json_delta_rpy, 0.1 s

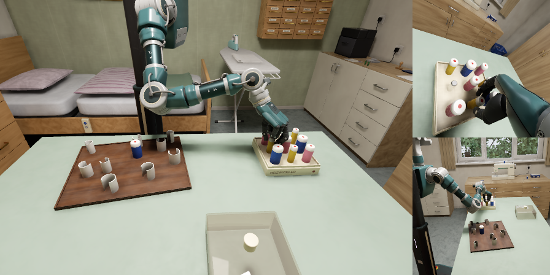R 560 -339 91, 0 0 -100, 93 -37 0, 24, tips 14 27 124, 24 66 125, 7 66 125, -10 42 58, -22 41 52. Base. Camera 473 -997 487, -19 82 -54, 97 24 3

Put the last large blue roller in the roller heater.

{"arm": {"position": {"x": 0.6, "y": -0.2, "z": 1.8}, "ring": {"ring_x": -0.9, "ring_y": 1.0, "ring_z": 3.6}}}
